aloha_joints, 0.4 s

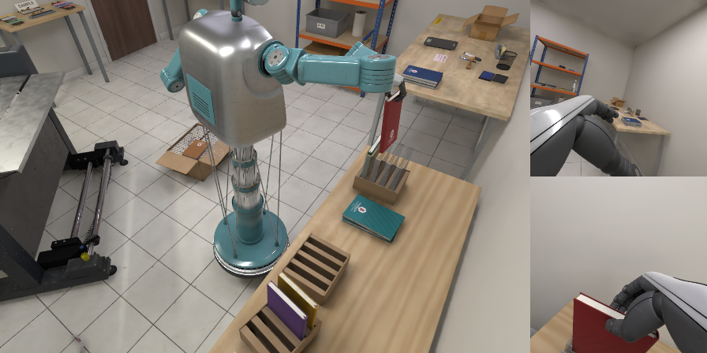R joints -48 106 41 133 44 -98 139, 408 -437 453, 37 -11 -92, 23 -95 21, 11, tips 15 34 124, 23 60 125, 7 60 125. L joints -37 22 12 137 69 -23 15, 336 207 372, 47 -78 -41, -88 -35 -33, 96, tips 15 12 123, 21 -106 124, 4 -106 125. Torso joints 521. Base. Camera -628 -995 1093, 43 57 -70, 79 -62 -2
[-0.649, 0.379, 0.209, 2.391, 1.213, -0.408, 0.254, 1.00, 0.015, 0.012, 0.123, 0.021, -0.106, 0.124, 0.004, -0.106, 0.125, -0.831, 1.856, 0.708, 2.328, 0.760, -1.703, 2.423, 0.12, 0.015, 0.034, 0.124, 0.023, 0.060, 0.125, 0.007, 0.060, 0.125, 0.521, 0.000, 0.000, 0.000]

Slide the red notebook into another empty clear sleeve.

[-0.650, 0.380, 0.210, 2.391, 1.216, -0.407, 0.253, 1.00, 0.015, 0.012, 0.123, 0.021, -0.106, 0.124, 0.004, -0.106, 0.125, -0.840, 1.943, 0.639, 2.336, 0.752, -1.675, 2.500, 0.00, 0.018, 0.057, 0.115, 0.021, 0.048, 0.120, 0.006, 0.049, 0.120, 0.521, 0.000, 0.000, 0.000]
